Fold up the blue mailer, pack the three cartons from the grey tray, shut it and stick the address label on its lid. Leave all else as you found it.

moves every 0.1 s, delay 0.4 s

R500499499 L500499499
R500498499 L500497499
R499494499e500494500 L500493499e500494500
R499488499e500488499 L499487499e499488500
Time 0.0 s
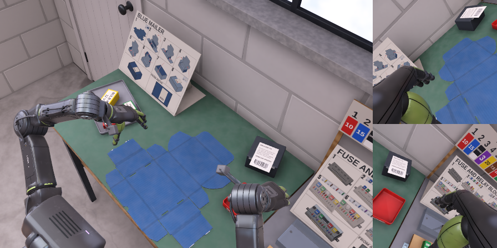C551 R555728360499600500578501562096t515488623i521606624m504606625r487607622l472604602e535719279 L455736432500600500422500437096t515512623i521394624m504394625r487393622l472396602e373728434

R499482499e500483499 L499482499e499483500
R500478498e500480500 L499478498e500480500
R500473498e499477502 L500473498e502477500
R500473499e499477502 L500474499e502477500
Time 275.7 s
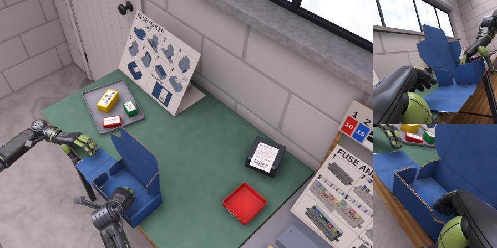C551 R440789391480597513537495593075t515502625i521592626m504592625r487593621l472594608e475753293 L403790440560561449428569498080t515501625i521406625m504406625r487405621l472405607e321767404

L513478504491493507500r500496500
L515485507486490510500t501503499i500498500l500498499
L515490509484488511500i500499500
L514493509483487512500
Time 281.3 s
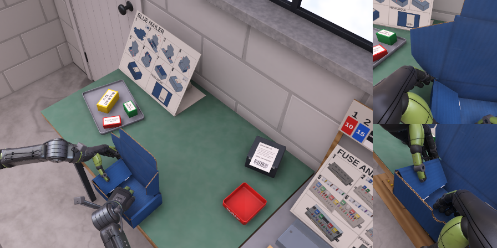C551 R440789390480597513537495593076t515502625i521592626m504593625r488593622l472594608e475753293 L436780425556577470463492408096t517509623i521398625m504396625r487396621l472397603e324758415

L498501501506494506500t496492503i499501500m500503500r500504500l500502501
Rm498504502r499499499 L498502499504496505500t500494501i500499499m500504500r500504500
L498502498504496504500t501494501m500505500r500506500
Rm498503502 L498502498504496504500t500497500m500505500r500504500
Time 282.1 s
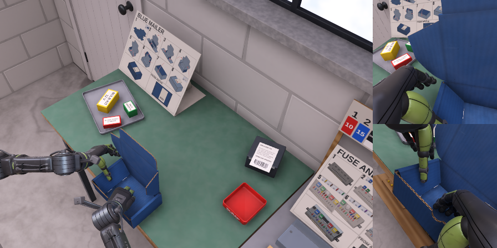C551 R440789391480597513537495593075t515502625i521592626m504593625r487592621l472594608e475753293 L434780427542591500485507401088t516506624i521405627m504402625r488402621l472400604e337761414

Rm497503502 L499502497503497504500t498485501i500505501m500505500r500503500l500501501
L499503497502496503500t498473500i499518501m500507499
L500505497501496503500t499463497i500518500m500510499l500503501
L500506499500496503500t500465495i500515498m500509499r500502500l500501500
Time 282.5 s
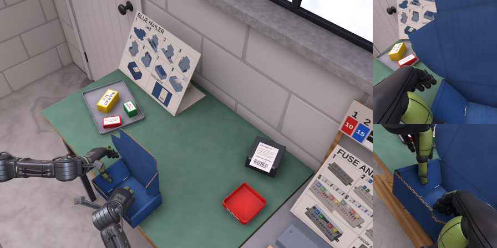C551 R440789391480597513537495593075t515502625i521592626m504592625r488593622l472594608e475753293 L433780425537592508491512401082t518503625i521405626m504407625r488407621l472404606e341762413

L500506500499496502500t500469492i500514497m500510499r500506500l500508503
L500506501499496502500t496516500i500496499m500503501r500512500l500508502
L501508502498495502500t494517501i501498499m500502501l500513501
L501510502496495501500t493521501i501497499m500499501r500506500l500507500
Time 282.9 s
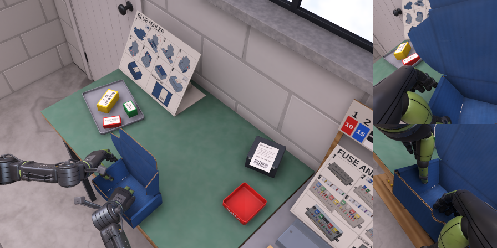C551 R440789391480597513537495593075t515502625i521592626m504593625r488593622l472594608e475753293 L433781423533594512495514401053t518484625i520417628m504415625r488410621l472406607e345764411

L501509500496496500500i500501499m500501500r500502500l500503499
L502508500496496500500t496505499i500501500m500501500l500501500
L502508501496496501500t498504499i500503500m500503500r500503500l500503500
Rm497503501 L501506501497498501500t500499500i500505500m500505500r500505500l500505500
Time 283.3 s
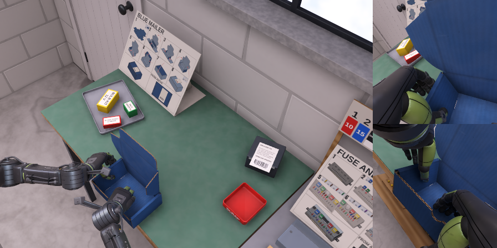C551 R440789390480597513536495593076t515502625i521592626m504593625r488593622l472594608e475753293 L433783422531594512499513401038t519475624i520422626m504422625r488418621l472414610e348765409

L499503500i500505500l500505500
L498500500t501498501i499500500m500505500r500505500l500505500
L497500500i500499500m500505500r500504500l500505500
L497500500m500505500r500504500l500505500
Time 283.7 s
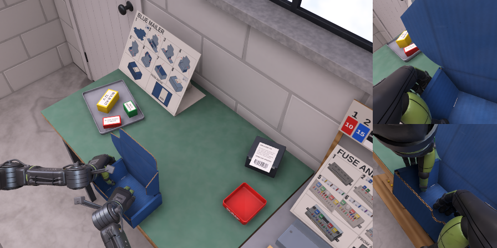C551 R440789391480597513537495593075t515502625i521592626m504592625r488593622l472594608e475753293 L434787422530595508507506400054t514492624i521422625m504423625r488422621l472420609e349767407

Rm497503502r499499500 L498500500m500505500r500504500l500505500
L498500500t498499500m500505500r500504500l500505500
L497500500m500505500r500504500l500505500
L498499500m500505500r500504500l500505500
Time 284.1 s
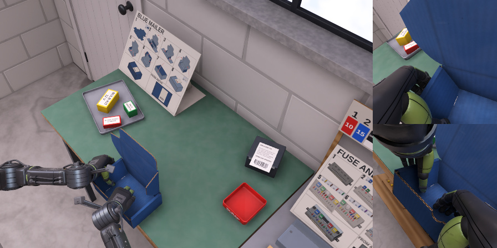C551 R440789391480597513537495593075t515502625i521592626m504592625r488593622l472594608e475753293 L433787422529595507507505400050t516492624i521425625m504428625r488428621l472426609e349767407

L499498500m500505500r500504500l500505500
L500497500m500505500r500504500l500505500
Rr500499500 L500497501m500505500r500504500l500505500
L500496501m500505500r500504500l500505500
